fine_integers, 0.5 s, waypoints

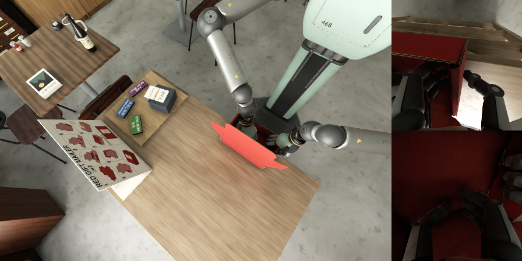R 543 -37 26, 25 33 -91, -9 94 32, 17, tips 0 -17 144, 23 18 147, 0 18 146, -23 18 147. L 493 80 34, 24 -20 -95, 3 98 -20, 28, tips 0 21 144, 23 -31 146, 0 -24 146, -23 -21 146. Base. Camera 865 -19 894, -24 -28 -93, -64 77 -6
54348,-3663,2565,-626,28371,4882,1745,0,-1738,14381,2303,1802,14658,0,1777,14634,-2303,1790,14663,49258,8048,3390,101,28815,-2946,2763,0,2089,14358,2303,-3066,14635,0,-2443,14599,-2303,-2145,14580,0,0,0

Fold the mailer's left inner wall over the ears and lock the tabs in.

53926,-3606,1083,-627,28507,5012,3546,0,-3536,14880,2303,1871,14685,0,1759,14667,-2303,1801,14658,49324,7975,2736,-99,28954,-1545,698,0,1232,14183,2303,-2509,14527,0,-1747,14486,-2303,-1545,14484,-1,4,1
